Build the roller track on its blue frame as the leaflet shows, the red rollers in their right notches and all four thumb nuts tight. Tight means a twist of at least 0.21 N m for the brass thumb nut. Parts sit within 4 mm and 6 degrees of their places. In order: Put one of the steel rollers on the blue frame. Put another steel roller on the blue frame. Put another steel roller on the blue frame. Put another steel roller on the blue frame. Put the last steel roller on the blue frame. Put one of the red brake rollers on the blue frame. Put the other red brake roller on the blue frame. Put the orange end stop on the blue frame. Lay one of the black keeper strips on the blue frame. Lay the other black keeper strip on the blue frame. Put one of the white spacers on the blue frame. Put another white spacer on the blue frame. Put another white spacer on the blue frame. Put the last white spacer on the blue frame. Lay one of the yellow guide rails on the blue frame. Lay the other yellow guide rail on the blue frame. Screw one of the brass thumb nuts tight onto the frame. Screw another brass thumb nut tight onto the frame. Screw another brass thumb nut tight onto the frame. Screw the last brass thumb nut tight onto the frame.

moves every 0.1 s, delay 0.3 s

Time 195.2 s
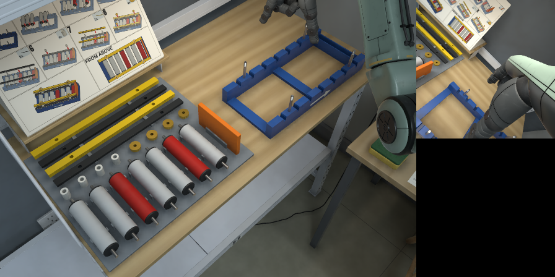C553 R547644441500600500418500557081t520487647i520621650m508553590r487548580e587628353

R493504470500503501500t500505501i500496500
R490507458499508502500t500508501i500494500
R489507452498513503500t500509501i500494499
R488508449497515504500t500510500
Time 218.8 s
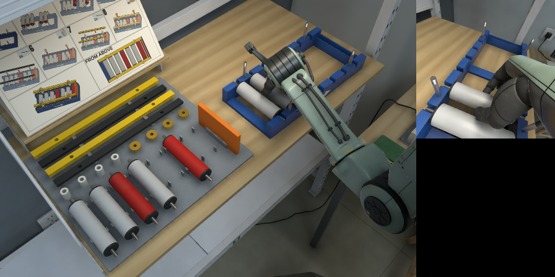C553 R544697441472593522575507566017t521533648i520584650m508554576r486551567e583653331

R499498500
R500489500t500498500
R498479498
R491473491t500497500m500499503r500499502
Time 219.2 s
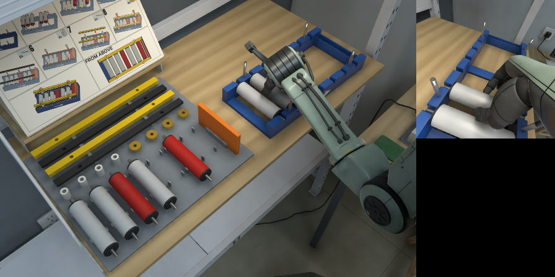C553 R544697441472593522576508565018t520532648i520585650m508554576r486551567e583653331

R482473483500499499500t500497501m500499507r500499506
R471480474m500500507r500498509
R463489467500499499500m499500507r500498508
R460494464t500499500m499500506r500499506
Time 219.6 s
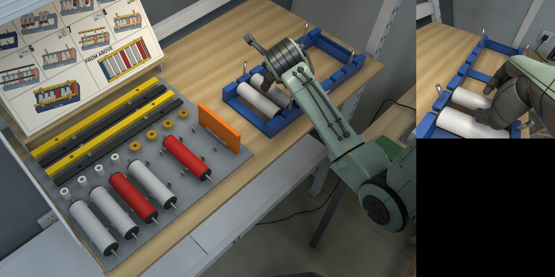C553 R543689439472593523576507565020t520530648i520585650m508554577r486551568e582653332

R459494463500499499500m500499504
R459495463m500500503r500500502
R459497463500499500500m500500502
R459499463
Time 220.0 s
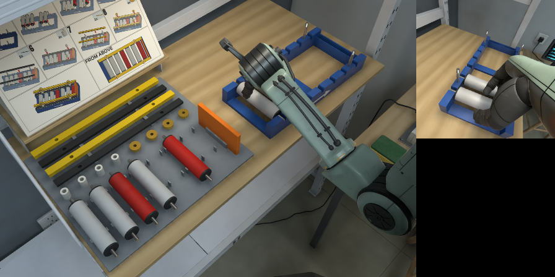C553 R528682426473594523575505566022t520528649i520585650m508553586r486548578e581653331

R459500463499499500500
R459500463499499499500
R459501463
R459505463500499500500
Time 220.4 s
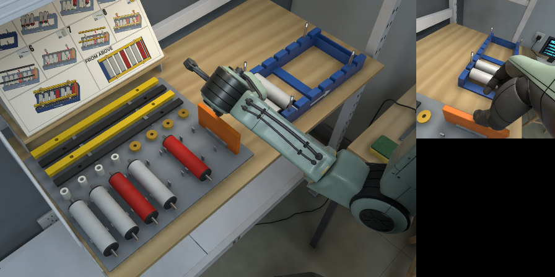C553 R510681409474593525575503566022t520527648i520585650m508552589r486548579e576652331

R459509463500499500500
R460512464499499499500
R461513465
R463514466499499500500
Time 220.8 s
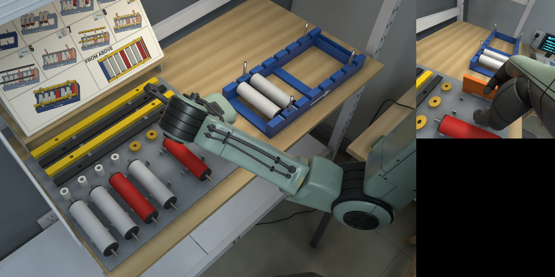C553 R493681393475594525574502567022t520527648i520585650m508552589r486548580e566651331

R465513468500499500500
R471510473
R478507480499499500500
R489504489
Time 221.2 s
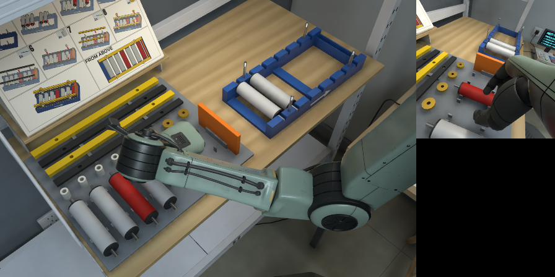C553 R476687378476594525574500567022t520527648i520585650m508552589r486548580e554648329

R497501497
hold
hold
hold
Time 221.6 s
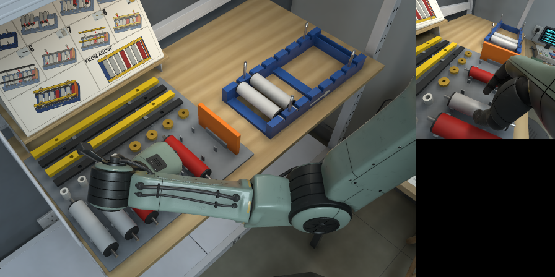C553 R466690368477594526573500568022t520527648i520585650m508552589r486548580e545644327

hold
R500507500
R500515500
R500519500500500499500
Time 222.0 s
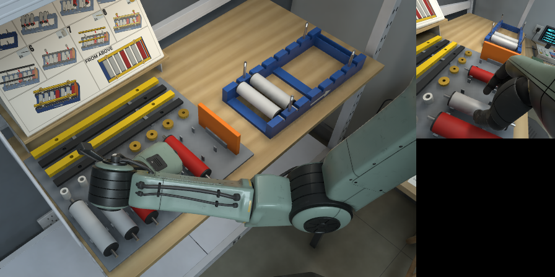C553 R466690369476594525573500568022t520527648i520585650m508552589r486548580e546644327

R500519500
R500517500
R500514500
R500508500t499498500
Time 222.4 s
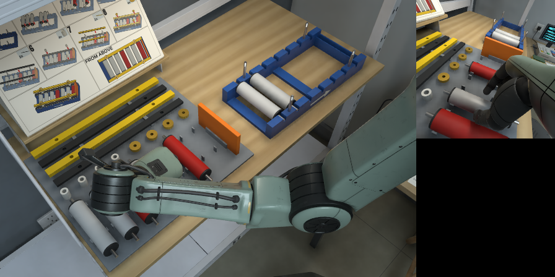C553 R466696369477594525573500568022t520527648i520585650m508552589r486548580e545644327

Rt498496501
Rt497495501
hold
Rt498497500
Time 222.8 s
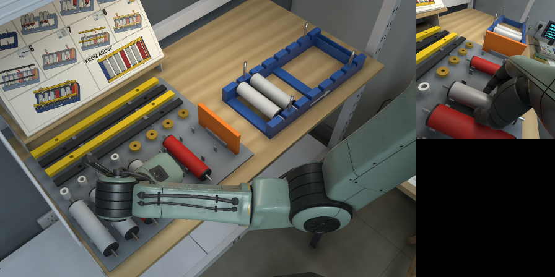C553 R466701369476594525573500568019t522530648i520585650m508552589r486548580e545644327

Rt498498500i500496500
hold
Ri500496500
Rt499502500
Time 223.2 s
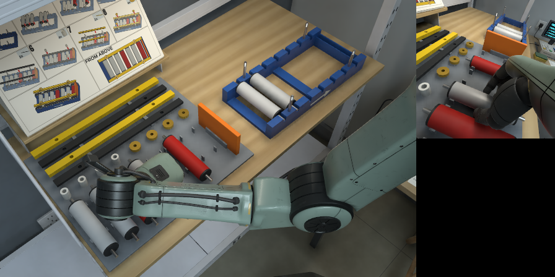C553 R466701369476594524573501568020t521530648i520585650m508552589r486548580e546644327

Rt499510498i501490498m500500497r500500497
Rt500517496i502484496m500500496r500500496
Rt500517496i503482495m500500496
R500502500t500518496i503481495m500500496r500500497
R500493500m500500496r500500497
R500481500m500500496r500500497
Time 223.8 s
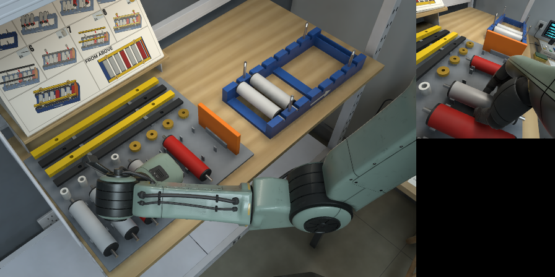C553 R466701369476594525573501568017t521532648i520583650m508552586r486548577e545644327

R501468501m500500496r500501497
R506462505m500500496r500501497
R518467516500501501500
R530477527499501501500t502518495m500501498r500501497
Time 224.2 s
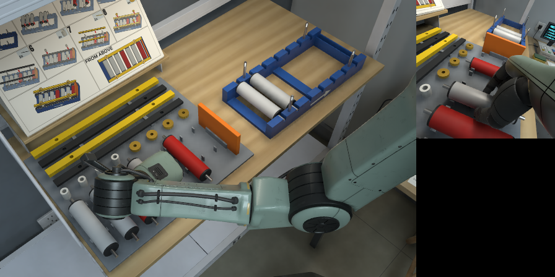C553 R466697369477594525573500568017t520532648i520582650m508552581r486548573e545644327

R537485534
R538489535500500501500
R538490534500500501500m500501499r500502499
R538490534
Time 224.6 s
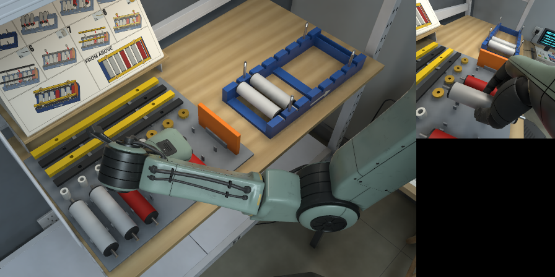C553 R473684375476594524573502568017t520531648i520582650m508553577r486550570e551647329

R538490534500501500500
R538491534500501501500
R539492535500501501500
R539493535
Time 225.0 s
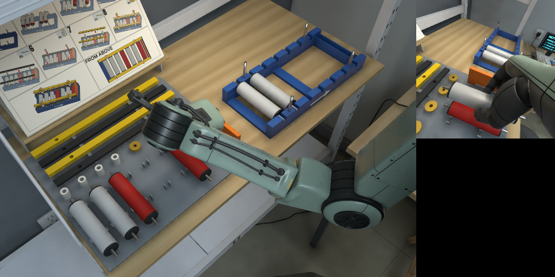C553 R490679391475594522573503568017t520532648i520582650m508554576r486552568e564650332

R538493535500501501500
R538493535
R538492535
R539493535500501500500
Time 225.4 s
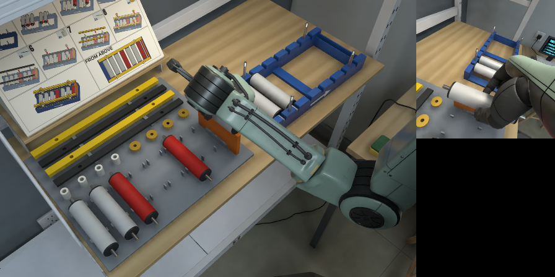C553 R507676406473594521573506568018t520532648i520582650m508554576r486552568e573652332

R539495535
R538496535501501501500t503518495i502482495
R538497535500501501500
R539499536
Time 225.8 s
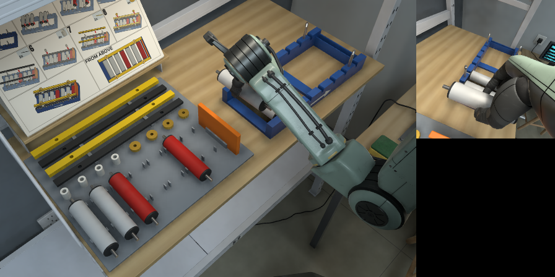C553 R524673421472594520574508567018t520532648i520582650m508554576r486552568e578652333

R538503535
R536509533500501501500
R528521526
R519532518
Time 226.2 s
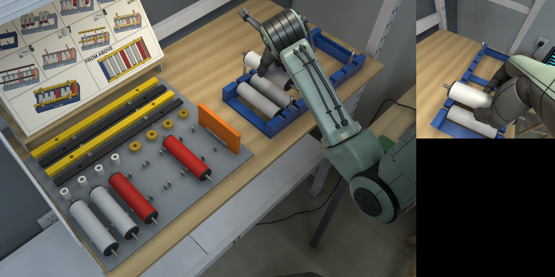C553 R541672437471594519574510567017t521532648i520582650m508554576r486552568e579652336

R510533509
R504527504
R501515502
R500505500500500501500
